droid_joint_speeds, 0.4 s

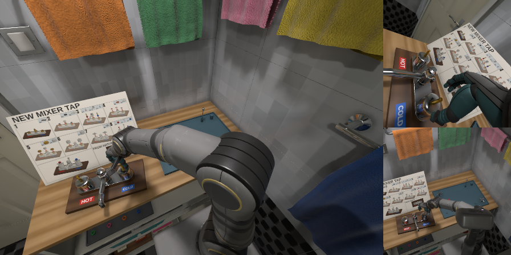R joints -41 0 -13 120 5 23 -6, 426 222 120, 1 1 -100, 85 52 1, 56, tips 13 5 105, 21 73 105, 6 73 105. Torso joints 467. Base. Camera 13 122 623, 65 -32 -69, -45 -90 0

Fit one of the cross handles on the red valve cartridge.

[0.00, 0.00, 0.00, -0.01, 0.00, 0.01, 0.00, 0.30, 0.000, -0.005, 0.000, -0.004, 0.008, 0.000, -0.001, -0.011, -0.004, 0.000, 0.000, 0.000, 0.000]
